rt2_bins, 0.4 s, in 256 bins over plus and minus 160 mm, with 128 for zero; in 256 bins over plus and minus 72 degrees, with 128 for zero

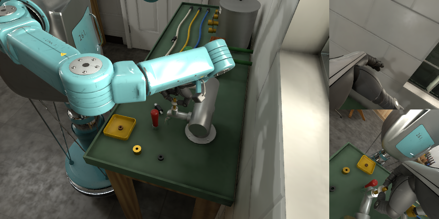R 458 -259 206, 4 6 -100, -87 50 -1, 6, tips 18 31 107, 18 60 108, 6 45 65. L 486 -3 551, 36 -86 -35, -92 -38 -1, 96, tips 15 12 123, 21 -106 124, 4 -106 125. Base. Camera 453 -746 704, -4 68 -74, 100 4 -2

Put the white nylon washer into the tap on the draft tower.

0 128 127 120 123 131 128 249 128 128 128 128 128 128 128 128 128 128 128 128 128 128 128 0 128 128 128 128 128 128 128 128 128 128 128 128
